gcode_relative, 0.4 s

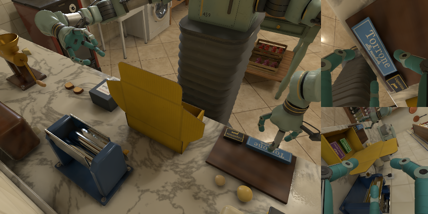R 560 -267 290, -2 97 -24, 81 15 56, 65, tips 0 -41 147, 35 20 147, -35 20 147. L 403 383 78, 0 0 -100, 100 6 0, 79, tips 0 47 146, 42 -24 147, -41 -24 146. Base. Camera 948 294 662, -57 -40 -72, -56 83 -3

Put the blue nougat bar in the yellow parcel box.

T1 G91 G1 X0.0 Y0.0 Z0.0 A0.0 B0.0 C0.0 S66.2
T2 G91 G1 X-0.5 Y0.7 Z-8.3 A0.0 B0.1 C-0.5 S79.0
